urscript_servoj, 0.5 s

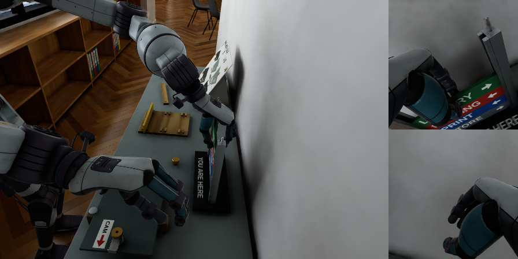R joints 15 105 -40 122 -24 -56 132, 579 -624 274, 59 -27 -76, 69 -32 65, 29, tips 21 33 153, 30 83 154, 6 83 155. L joints 88 -3 -90 71 37 -69 72, 757 -313 174, 4 -2 -100, -98 20 -4, 12, tips 21 -40 153, 29 -73 155, 6 -74 154. Torso joints 533. Base. Camera 554 -896 663, 17 79 -58, 98 -16 7
servoj([0.2584, 1.8276, -0.7053, 2.1355, -0.4228, -0.9802, 2.3114]) # right
rq_move(192) # right
set_thumb([0.021, 0.033, 0.153]) # right
set_index([0.030, 0.083, 0.154]) # right
set_middle([0.006, 0.083, 0.155]) # right
servoj([1.5429, -0.0531, -1.5652, 1.2402, 0.6528, -1.2123, 1.2538]) # left
rq_move(228) # left
set_thumb([0.021, -0.040, 0.153]) # left
set_index([0.029, -0.073, 0.155]) # left
set_middle([0.006, -0.074, 0.154]) # left
set_torso([0.533])
set_base([0.000, 0.000, 0.0000])

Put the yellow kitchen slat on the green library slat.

rq_move(193) # right
set_thumb([0.022, 0.033, 0.153]) # right
servoj([1.5457, -0.0525, -1.5626, 1.2429, 0.6552, -1.2157, 1.2525]) # left
rq_move(203) # left
set_thumb([0.021, -0.036, 0.153]) # left
set_index([0.029, -0.080, 0.155]) # left
set_middle([0.006, -0.080, 0.154]) # left
set_base([0.000, 0.000, -0.0002])
